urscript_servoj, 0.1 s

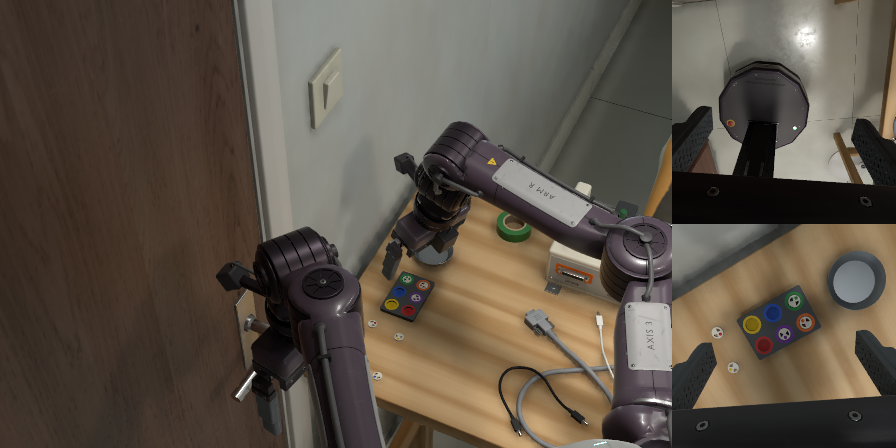R joints 111 62 -110 65 -77 5 106, 584 -525 117, 27 -7 -96, -24 -97 0, 110. L joints 165 -12 -138 76 -17 85 -154, 437 -81 386, 0 0 -100, 0 -100 0, 110. Torso joints 626. Camera -73 463 1439, 44 -53 -73, -79 -61 -4
servoj([1.9300, 1.0873, -1.9173, 1.1284, -1.3411, 0.0802, 1.8528]) # right
rq_move(0) # right
servoj([2.8879, -0.2030, -2.4075, 1.3256, -0.2984, 1.4890, -2.6835]) # left
rq_move(0) # left
set_torso([0.626])

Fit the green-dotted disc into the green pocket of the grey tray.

servoj([1.9304, 1.0915, -1.9163, 1.1321, -1.3431, 0.0797, 1.8524]) # right
